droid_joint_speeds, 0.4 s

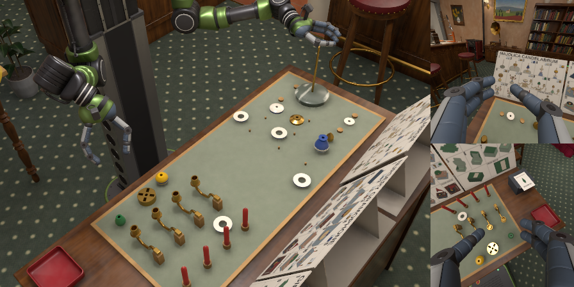R joints 41 -5 136 50 -104 85, 446 -396 306, 53 -23 -82, -40 -92 0, 60, tips 0 -39 145, 12 38 147, -12 38 147. L joints 40 -7 110 76 -67 24, 565 428 290, 94 28 -18, 28 -96 0, 25, tips 0 22 145, 12 -20 146, -12 -20 146. Torso joints 786. Base. Camera 1182 -725 1112, -50 48 -72, 72 70 -4

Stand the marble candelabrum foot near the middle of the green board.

[0.00, 0.00, 0.00, 0.00, 0.00, 0.00, 0.53, 0.000, 0.000, 0.000, 0.000, 0.000, 0.000, 0.000, 0.000, 0.000, 0.16, 0.00, -0.06, 0.17, -0.28, -0.21, 0.80, 0.000, 0.000, 0.000, 0.000, 0.000, 0.000, 0.000, 0.000, 0.000, 0.000, 0.000, 0.000, 0.000]
